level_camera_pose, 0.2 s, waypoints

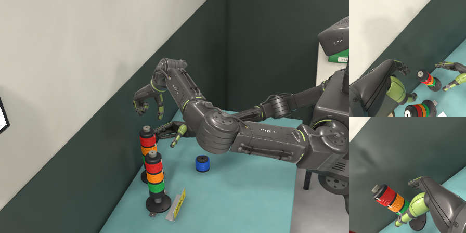R -96 844 1194, -78 20 -60, -61 0 79, 96, tips 15 -13 123, 21 104 125, 4 107 125, -12 107 121, -28 103 103. L -126 672 1104, -1 100 0, 85 1 -53, 60, tips 15 -9 124, 24 -84 125, 6 -84 125, -10 -40 66, -21 -39 59. Base. Camera 1798, -3 53 85, 100 6 0
R476711549422520440439500579096t500500500i500500500m500500500r500500500l500500500 L469668526499600500585501447060t500500500i500500500m500500500r500500500l500500500 B500500500

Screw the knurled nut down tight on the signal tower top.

R480708552423520440438500579096i500502500l500501500 L468668526499600500585500447060l500501499
